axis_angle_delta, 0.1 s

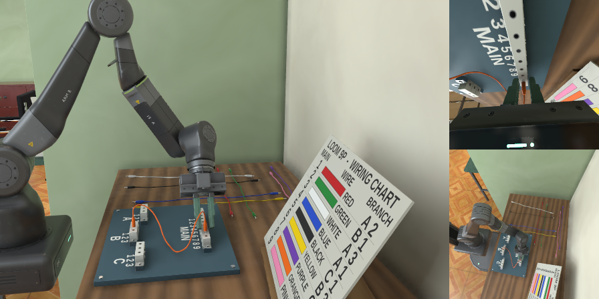R 523 -98 57, -1 -58 -81, 100 -1 0, 19. Base. Camera 428 -1018 479, 15 96 -25, 99 -16 -1

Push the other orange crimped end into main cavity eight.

position: 0.0 0.0 0.2; rotation: 0.91 -0.40 0.09 0.4
base: 0.0 0.0 0.0
